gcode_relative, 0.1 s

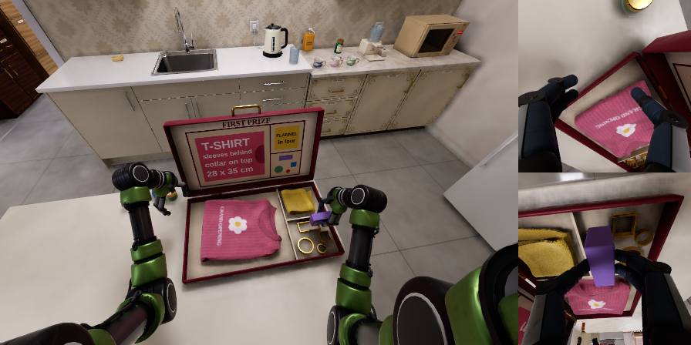R 474 -292 107, -2 25 -97, -100 -7 0, 28, tips 0 -25 145, 12 19 146, -12 19 147. L 577 275 142, 0 -1 -100, 76 -65 0, 76, tips 0 47 146, 12 -46 147, -12 -46 147. Base. Head -6 49. Camera 111 -8 819, 65 -6 -75, -10 -100 0

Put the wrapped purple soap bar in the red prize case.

T1 G91 G1 X1.2 Y3.8 Z-1.5 A0.0 B0.0 C0.0 S12.6
T2 G91 G1 X7.2 Y10.0 Z-0.8 A0.4 B0.0 C1.0 S76.5
